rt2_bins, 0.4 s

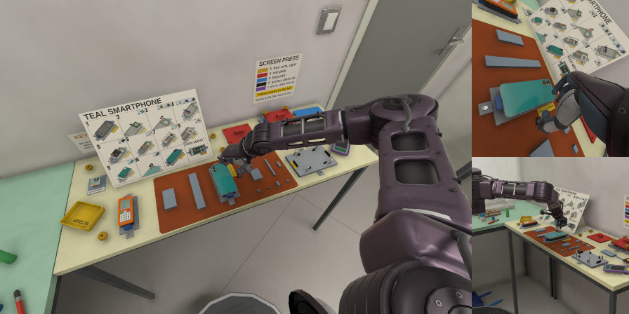R 508 -156 63, -1 -1 -100, 79 62 -1, 23, tips 13 14 90, 14 63 91, 5 37 61, -8 34 54, -18 33 49. Base. Head -20 49. Camera 124 -29 583, 62 -23 -75, -34 -94 0

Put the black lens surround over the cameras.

0 130 113 129 130 127 25 181 128 127 129 128 129 129 128 128 131 128 127 131 128 128 130 128 128 128 128 128
